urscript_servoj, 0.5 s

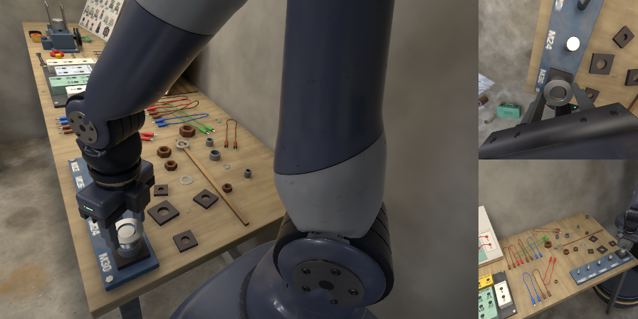R joints -28 24 119 0 36 0, 330 141 88, 1 0 -100, 46 -89 0, 55. Torso joints 550. Base. Camera 14 225 483, 55 -59 -59, -65 -75 15
servoj([-0.4812, 0.4264, 2.0716, -0.0062, 0.6300, 0.0086])
rq_move(128)
set_torso([0.550])
set_base([0.000, 0.000, 0.0000])

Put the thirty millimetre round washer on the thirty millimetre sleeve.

servoj([-0.4815, 0.4603, 2.0776, -0.0071, 0.5906, 0.0093])
rq_move(151)
set_base([0.000, 0.000, 0.0002])
